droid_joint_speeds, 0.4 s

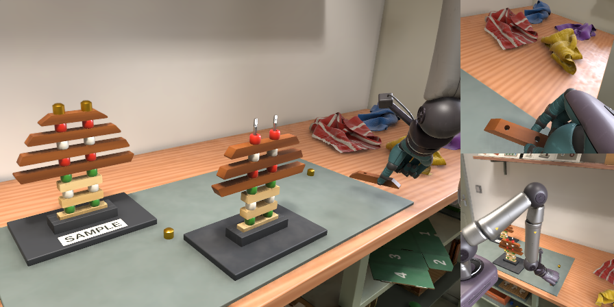R joints 38 59 0 122 9 -46 38, 417 -263 63, 41 10 -91, 24 -97 0, 5, tips 15 31 124, 16 60 125, 7 44 67, -10 41 59, -21 40 54. Torso joints 852. Base. Camera 29 537 394, 71 -62 -33, -64 -77 4

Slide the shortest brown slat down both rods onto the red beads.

[-0.04, -0.55, 0.16, 0.16, -0.45, 0.41, -0.11, 1.00, 0.000, 0.000, 0.000, 0.000, 0.000, 0.000, 0.000, 0.000, -0.004, 0.000, 0.001, -0.002, -0.001, 0.003, -0.006, 0.000, 0.000, 0.000, 0.000]
